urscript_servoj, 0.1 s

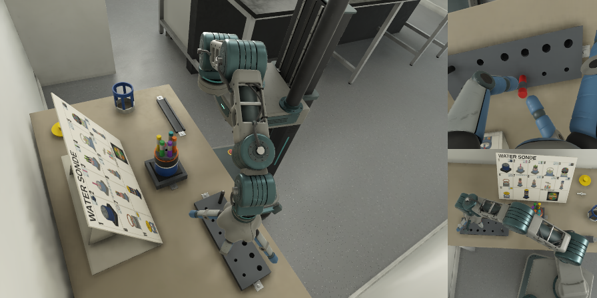R joints -22 -59 55 68 0 58 36, 291 547 78, 0 -1 -100, 71 71 -1, 25, tips 0 -22 157, 124 0 138, 0 22 157, -124 0 138. Torso joints 590. Camera 525 795 819, -32 -57 -76, -94 31 16
servoj([-0.3781, -1.0334, 0.9527, 1.1913, -0.0051, 1.0073, 0.6333])
rq_move(215)
set_thumb([0.000, -0.022, 0.157])
set_index([0.124, 0.000, 0.138])
set_middle([0.000, 0.022, 0.157])
set_ring([-0.124, 0.000, 0.138])
set_torso([0.590])

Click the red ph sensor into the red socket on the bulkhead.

servoj([-0.3775, -1.0343, 0.9523, 1.1921, -0.0052, 1.0067, 0.6329])
rq_move(228)
set_thumb([0.000, -0.018, 0.157])
set_middle([0.000, 0.017, 0.157])
